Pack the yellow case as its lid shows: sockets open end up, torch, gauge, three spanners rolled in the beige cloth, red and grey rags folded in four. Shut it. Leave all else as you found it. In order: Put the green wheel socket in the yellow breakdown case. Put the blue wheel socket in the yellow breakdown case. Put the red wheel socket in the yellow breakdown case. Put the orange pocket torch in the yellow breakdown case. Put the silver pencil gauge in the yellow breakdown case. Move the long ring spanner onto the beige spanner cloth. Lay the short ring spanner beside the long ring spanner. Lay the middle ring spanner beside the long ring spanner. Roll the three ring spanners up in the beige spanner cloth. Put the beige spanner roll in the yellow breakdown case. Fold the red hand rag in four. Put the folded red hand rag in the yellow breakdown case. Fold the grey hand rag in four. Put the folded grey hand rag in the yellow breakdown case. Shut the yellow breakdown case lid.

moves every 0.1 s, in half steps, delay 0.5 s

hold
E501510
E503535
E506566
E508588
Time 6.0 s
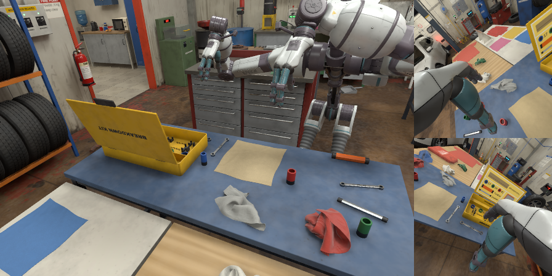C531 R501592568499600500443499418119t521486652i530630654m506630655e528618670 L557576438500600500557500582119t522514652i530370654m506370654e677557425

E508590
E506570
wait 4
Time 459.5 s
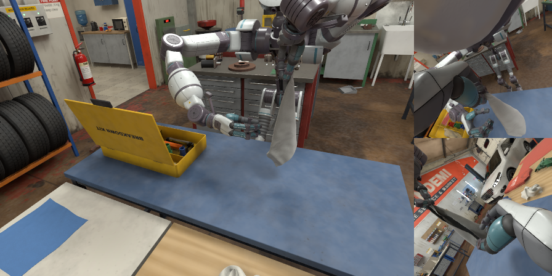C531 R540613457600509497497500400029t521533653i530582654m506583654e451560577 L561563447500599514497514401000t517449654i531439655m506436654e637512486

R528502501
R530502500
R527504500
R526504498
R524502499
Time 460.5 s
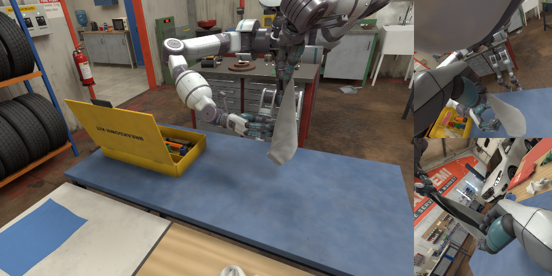C531 R554614458600509497497500400029t521533653i530582654m506583654e453565575 L561563447500599514497514401000t517449654i531439655m506436654e637512486

hold
hold
hold
hold
hold
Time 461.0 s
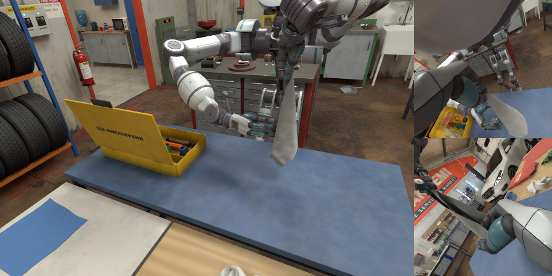C531 R555614458600509497497500400029t521533653i530582654m506583654e453566574 L561563447500599514497514401000t517449654i531439655m506436654e637512486

hold
hold
hold
hold
hold
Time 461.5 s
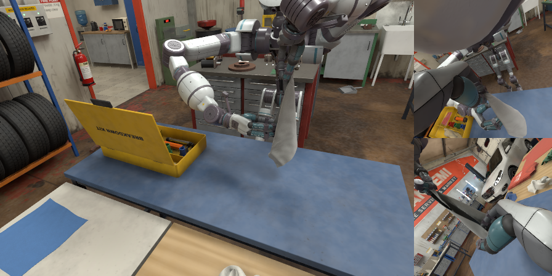C531 R555614458600509497497500400029t521533653i530582654m506583654e453566574 L561563447500599514497514401000t517449654i531439655m506436654e637512486

hold
Rt500501500i500501500
Rt500505500i500497500m500496500
Rt500506500i500496500m500495500
Rm500495500
Rt500505500i500496500m500495500
Rt500505500i500496500m500495500
Rt500505500i500496500m500495500
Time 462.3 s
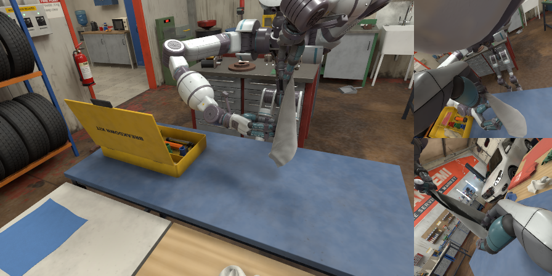C531 R555614458600509497497500400028t522534653i530582654m506583654e453566574 L561563447500599514497514401000t517449654i531439655m506436654e637512486

Rt500505500i500496500m500495500
Rt500505500i500496500m500495500
Rt500505500i500496500m500495500
Rt499505500i500495500m500495500
Rt499505500i500495500m500495500
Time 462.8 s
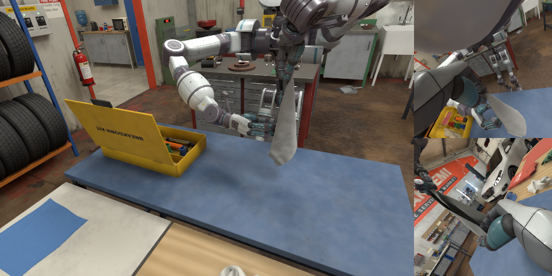C531 R555614458600509497497500400011t522543653i530575654m506574654e453566574 L561563447500599514497514401000t517449654i531439655m506436654e637512486

Rt500505500i500495500m500495500
Rt500506500i500494500m500495500
Rt500506499i500493499m500495499
Rt500503498i500492498m500496499
Rt501512496i499492497m500496498
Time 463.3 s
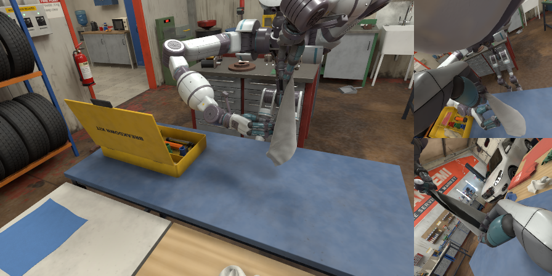C531 R555614458600509497497500400000t521550654i530569655m506566655e453566574 L561563447500599514497514401000t517449654i531439655m506436654e637512486

Rt502519494i499488496m501494497
Rt502525491i499486494m501493496
hold
Ri499486494
R502498499t502523492
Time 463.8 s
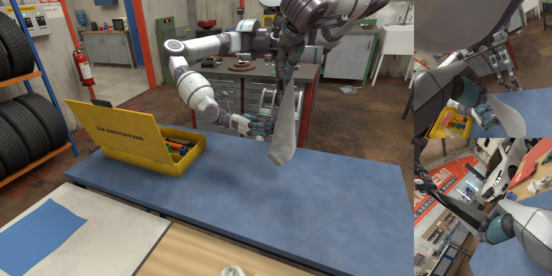C531 R555614458600509497497500400000t521548655i530566655m506562655e453566574 L561563447500599514497514401000t517449654i531439655m506436654e637512486

hold
hold
hold
R499500498
hold
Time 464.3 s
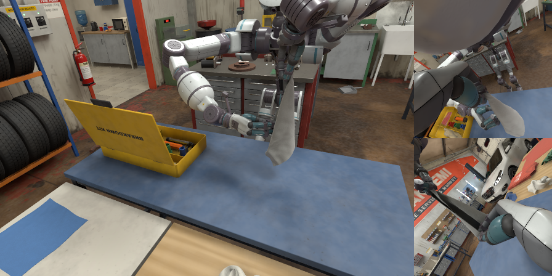C531 R555614458600509497497500400000t521551654i530566655m506562655e453566574 L561563447500599514497514401000t517449654i531439655m506436654e637512486

hold
hold
hold
hold
hold
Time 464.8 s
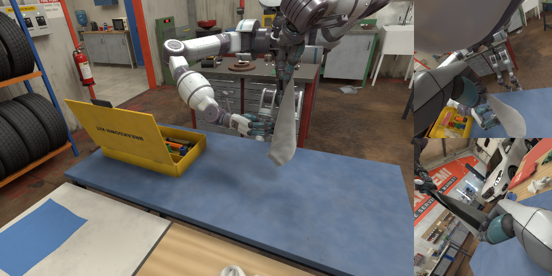C531 R555614457600509497497500400000t521551654i530567656m506562655e453566574 L561563447500599514497514401000t517449654i531439655m506436654e637512486

hold
hold
hold
hold
hold
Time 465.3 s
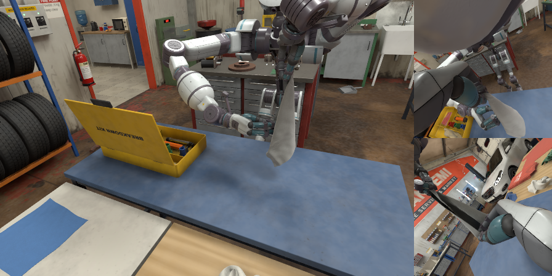C531 R555614457600509497497500400000t521551654i530567656m506562655e453566574 L561563447500599514497514401000t517449654i531439655m506436654e637512486

hold
hold
hold
hold
hold
hold
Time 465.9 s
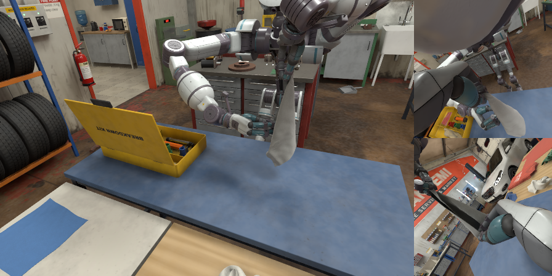C531 R555614457600509497497500400000t521551654i530567656m506562655e453566574 L561563447500599514497514401000t517449654i531439655m506436654e637512486

R499498498500502500500 L500500500500496500500
R496498501501504502500 L500500497500490500500
R491496502501510502500 L504502495500480500500e528512491
R487494502501514504500 L505504494500472500500
R482496503501518504500 L505506494500466500500e552518489
R481492504501520504500 L502504493501464502500e554520489
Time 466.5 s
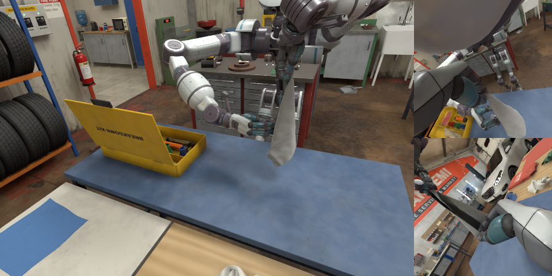C531 R555614457600509497497500400000t521551654i530567656m506562655e453566574 L561563447500599514498514401000t517449654i531439655m506436654e637512486

R478494504502522506500 L504506492501464502500e557524490
R480492503502522506500e480594560 L504506492500464500500e556522491
R488494504502518503500 L504504495500470500500e551520495
R488494504501514502500 L502500496500476503500
R488498504500512503500 L502504496500482503500e532514496
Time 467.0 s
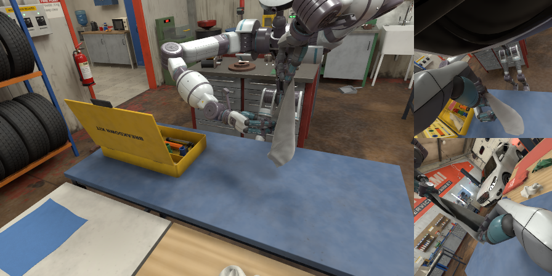C531 R552613457598511486486500401000t521551654i530567655m506562655e449570580 L562564446498599513519513403000t517449654i531439655m506436654e644515484

R484496502500512503500e520610537 L502504496501482502500
R484494502500516503500e526602535 L502504493500476500500e539520496
R481492502500520503500e535608534 L504502492500468500500e552524496
R481494504501524504500 L507506492500464500500e559530499
R480492503502524506500 L507508492501462502500e557526500
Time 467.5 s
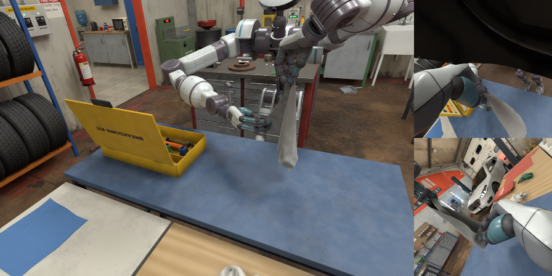C531 R548612457594517470470501405000t521551654i530567655m506562655e447601596 L562565444494599512545513412000t518449654i531438655m506436654e658520482

R480488500503520508500 L504506492500462503500e557528500
R482488499504516509500 L501508492501464502500e554530502
R482486496507512512500 L502510489500464500500e548532501
R482488496509506516500 L502514489500464500500e547532503
R481484494512504519500 L503512490498464501500e549528506
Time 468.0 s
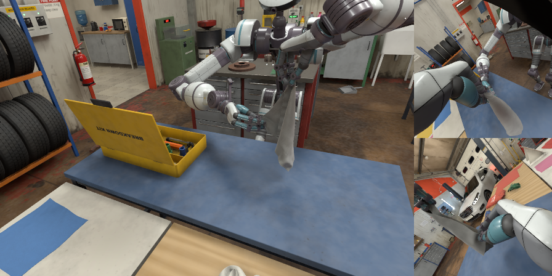C531 R542610458587522455454500411000t521551654i530566655m506562655e454624604 L563566442491599510567513427000t518449654i531438655m506437654e669526482

R481482494513502520500 L503510490500464503500
R484484495513502520500 L501510492500464503500
R482484493513500520500 L503512490500462500500
R482484493516500521500 L500512490500462500500e539488519
R481482494516502521500 L500510490498464501500e533484518
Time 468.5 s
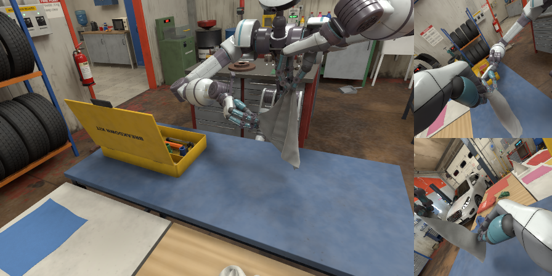C531 R537608457580533449446500416000t521551654i530566655m506562655e455624604 L563569440489599507585513450000t518449654i531438655m506437654e679532482

R482482493514502522500 L500510490498464501500e530484517
R482486493513500520500 L503512490500464500500e528486517
R483480490511500522500 L502512489501464502500e525484517
R483484490511500522500 L499514488501464502500e520478517
R484478489509498523500 L498514487498462501500
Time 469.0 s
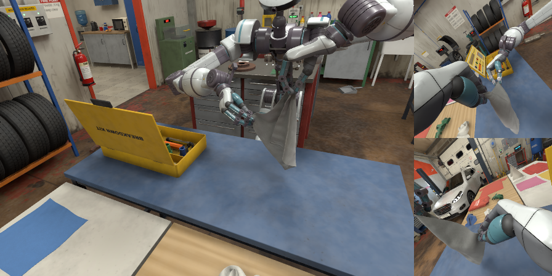C531 R532604455571552453445500417000t521551654i530566655m506562654e450611598 L563572437487599503597513480000t518449654i531438655m506437654e689533485

R484480489509496523500 L498516487500462500500
R483480488509496523500 L498518487501464502500e507484510
R482478486507496522500 L496516485501464502500e505490506
R485478486507494522500 L495518484501464502500e502496503
R485480486508494524500 L496518485500464500500e501498502
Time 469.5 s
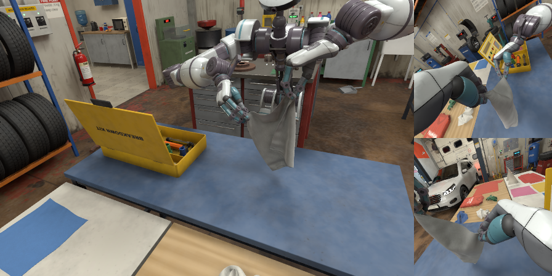C531 R527601453560568458444499417000t521551654i530567655m506562654e448599592 L563575434486599499598514512000t518449654i531438655m506437654e695528489

R485478486508496524500 L496516485500464500500e499502498
R485478486507496522500 L496516485500462500500e495502496
R486480488507494522500 L496518485501462502500e492508493
R485478486505494524500 L495518486501462502500e490506493
R485480486507494522500 L495518484501464502500e485500494
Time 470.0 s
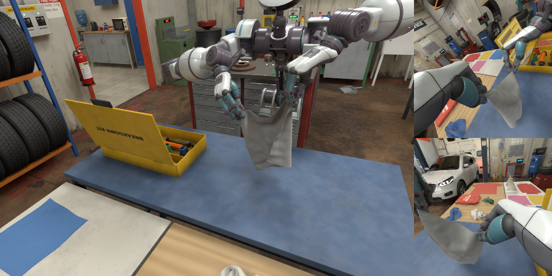C531 R522596450545583467449493414000t521551654i530567655m506562654e449587584 L563580429487599496588514546000t519449654i531438655m506437654e697524491

R485480486507496522500 L495516484500464500500e478492494
R489482488504496519500 L496516485500464500500e481500492
R490484490505496516500 L496514488500466500500e483512488
R492490493504498512500 L497512490500474500500e483514488
R496494495503498508500 L498510494500484500500
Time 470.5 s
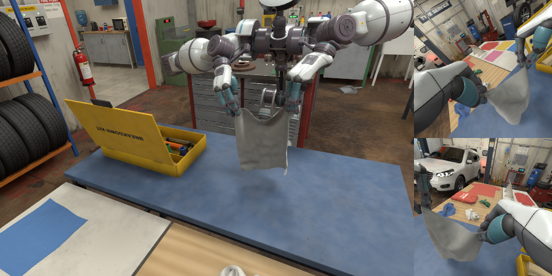C531 R518591448530591473454489412000t521551654i530567655m506562654e451579579 L562584426487599493570514570000t519449654i531438655m506437654e695525490

L499504496500492500500
L500500500
hold
hold
hold
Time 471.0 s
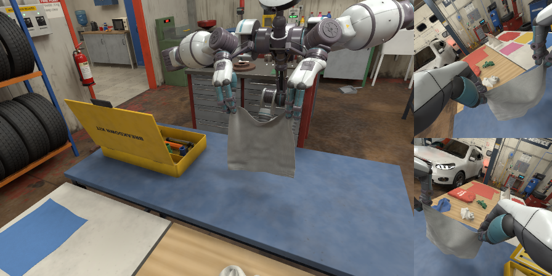C531 R515588445518596478459487410000t521551654i530567655m506562654e453572574 L561587422489599491549514586000t519449654i531438655m506437654e691527487

hold
hold
hold
hold
hold
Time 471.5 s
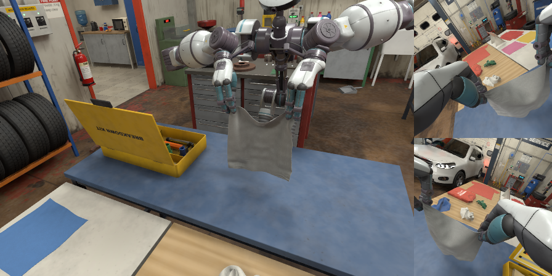C531 R515587445517596478459487410000t521551654i530567655m506562654e454571573 L561588422489599490547514587000t519449654i531438655m506437654e690527487

hold
hold
hold
hold
hold
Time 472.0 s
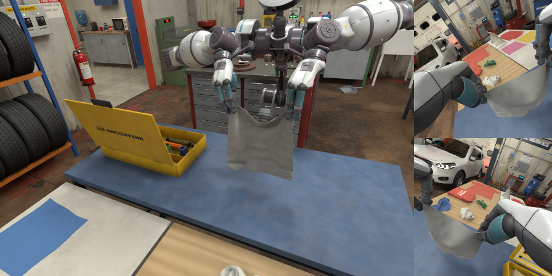C531 R515587445517596478459487410000t521551654i530567655m506562654e454571573 L561588422489599490547514587000t519449654i531438655m506437654e690527487

hold
hold
hold
hold
hold
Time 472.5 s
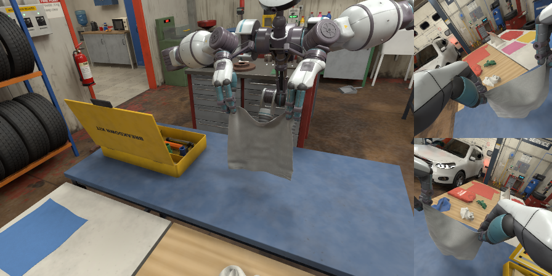C531 R515587445517596478459487410000t521551654i530567655m506562654e454571573 L561588422489599490547514587000t519449654i531438655m506437654e690527487

hold
hold
hold
hold
hold
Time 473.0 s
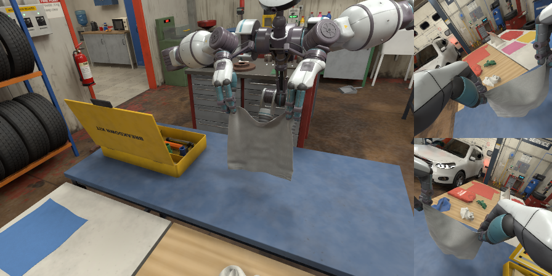C531 R515587445517596478459487410000t521551654i530567655m506562654e454571573 L561588422489599490547514587000t519449654i531438655m506437654e690527487

hold
hold
R497502500 L500502500
R497504500 L500504497
R496508498 L502508496
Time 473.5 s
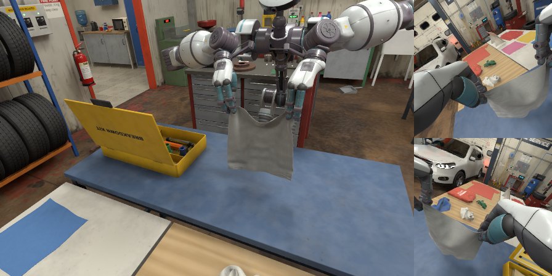C531 R515587445517596478459487410000t521551654i530567655m506562654e454571573 L561588422489599490547514587000t519449654i531438655m506437654e690527487

R494510499 L502512493
R493512498 L502514493
R493514498 L501514492
R492514496 L501512492
R490514497 L504514492
R492514499 L502514493
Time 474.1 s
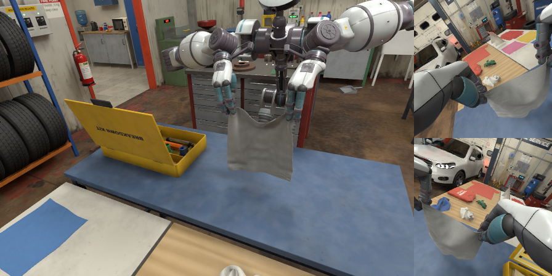C531 R514589445517596478459487410000t521551654i530567655m506562654e453572574 L561589422489599490547514587000t519449654i531438655m506437654e690527487

R494512499 L504512495
R496508498 L502508496
R497504500 L500506497
R498504501
L500500500
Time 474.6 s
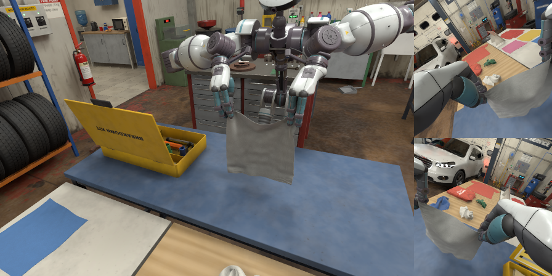C531 R512592444517596478459487410000t521551654i530567655m506562654e453574574 L562592420489599490547514587000t519449654i531438655m506437654e690529486

hold
hold
hold
hold
hold
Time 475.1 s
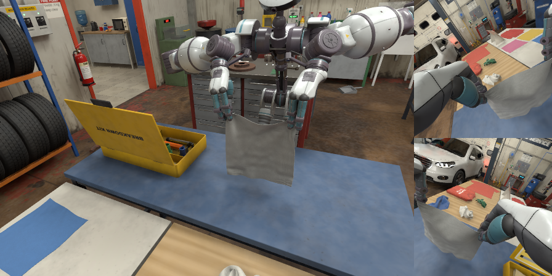C531 R511594444517596478459487410000t521551654i530567655m506562654e453575575 L562594419489599490547514587000t519449654i531438655m506437654e690530486

hold
R501504502 L501506502
R502512503 L502512503e500500500
R503524508 L505524506e503502500
R504532509 L504532509e502506499
R504540512 L507540512
R505542514e492516516 L507540512
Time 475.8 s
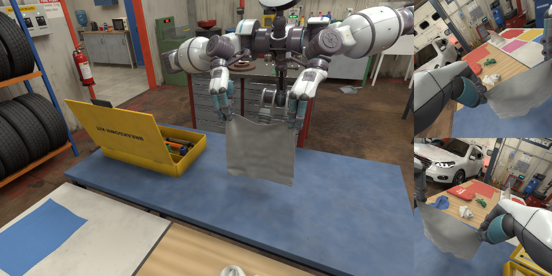C531 R511594444517596478459487410000t521551654i530567655m506562654e453575575 L562594419489599490547514587000t519449654i531438655m506437654e690531486

R509538518 L509538516
R513532520 L511534522
R513532525 L513532528
R514530529 L514530529
R514528532 L514528529
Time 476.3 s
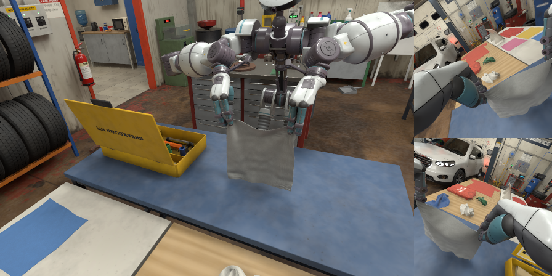C531 R512601446517596478459487410000t521551654i530567655m506562654e452578577 L563601421489599490547514587000t519449654i531438655m506437654e691532486

R515528531 L514528529e514506505
R515528531 L514528529
R514526529 L515528531
R514526529e492510519 L515528531
R517528530e494508515 L515528531
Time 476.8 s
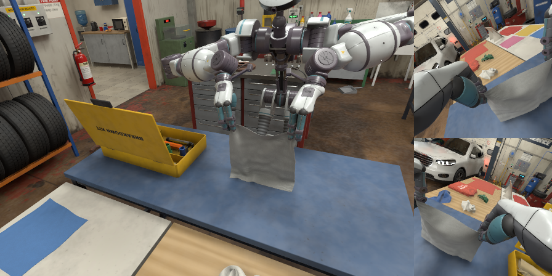C531 R515610453517596478459486410000t521551654i530567655m506562654e450583582 L567611428489599490547514587000t519449654i531438655m506437654e696537486

R515528531e493512518 L514526529
R515528531e495514516 L514528529
R513528530e495514516 L514528529
R514528529e495516516 L515528531
R515528531e496516515 L517528532
